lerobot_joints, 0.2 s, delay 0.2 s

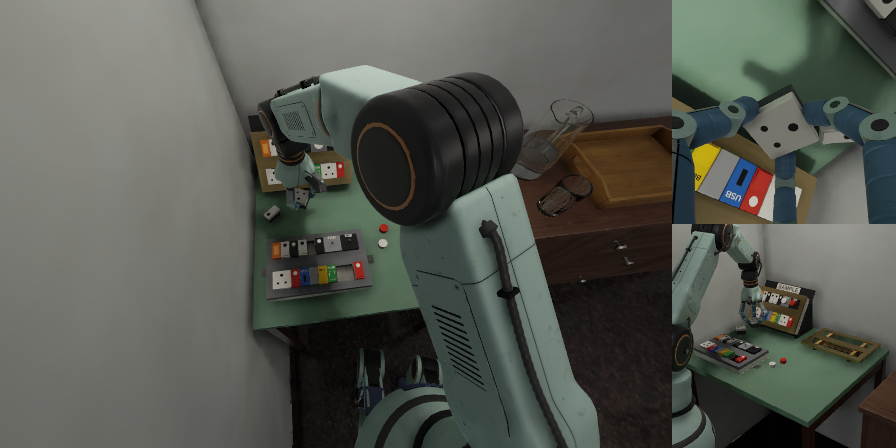R joints -39 38 78 -8 56 -71, 439 370 94, 0 0 -100, -40 92 0, 42, tips 0 -30 146, 20 12 145, -28 17 146. Torso joints 215. Base. Camera 42 219 666, 49 7 -87, 13 -99 0
{"j1.pos": -39.0, "j2.pos": 38.3, "j3.pos": 78.3, "j4.pos": -7.6, "j5.pos": 55.7, "j6.pos": -70.7, "grip.pos": 29, "thumb_x.pos": 0.0, "thumb_y.pos": -29.7, "thumb_z.pos": 145.8, "index_x.pos": 20.4, "index_y.pos": 12.2, "index_z.pos": 145.2, "middle_x.pos": -28.0, "middle_y.pos": 17.4, "middle_z.pos": 146.0, "t1.pos": 215.1, "forward.pos": 0.0, "left.pos": 0.0, "turn_left.pos": 0.0}

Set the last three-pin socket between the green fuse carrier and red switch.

{"j1.pos": -39.1, "j2.pos": 29.0, "j3.pos": 95.0, "j4.pos": -9.2, "j5.pos": 48.7, "j6.pos": -22.0, "grip.pos": 19, "thumb_x.pos": 0.0, "thumb_y.pos": -15.6, "thumb_z.pos": 140.4, "index_x.pos": 4.0, "index_y.pos": 2.3, "index_z.pos": 136.6, "middle_x.pos": -9.4, "middle_y.pos": 5.5, "middle_z.pos": 138.3, "t1.pos": 215.0, "forward.pos": 0.0, "left.pos": -0.1, "turn_left.pos": 0.0}
